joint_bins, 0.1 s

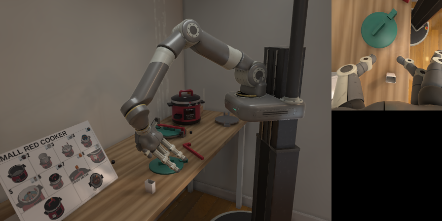R joints -14 55 21 86 -56 84 -117, 540 184 119, -25 -39 -89, -78 62 -6, 56, tips 0 -41 175, 30 123 159, 0 38 178, -30 125 157. Torso joints 894. Base. Camera 553 1142 607, -6 -96 -28, -100 8 -5

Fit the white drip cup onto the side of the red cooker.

121 139 127 108 125 139 116 93 128 128 128 128 128 128 128 128 128 128 128 128 128 128 128 128
